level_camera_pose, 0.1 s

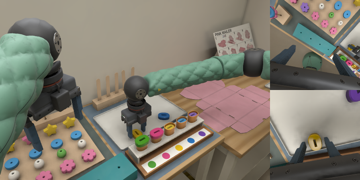R 1 575 591, 0 100 0, 82 0 57, 54. L -182 328 349, 0 100 0, 53 0 85, 110. Camera 601, -1 54 84, 100 1 0
R500644398500600500582500557054 L455582337500600500553500585110

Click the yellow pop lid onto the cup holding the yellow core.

R500644398500600500582500557031
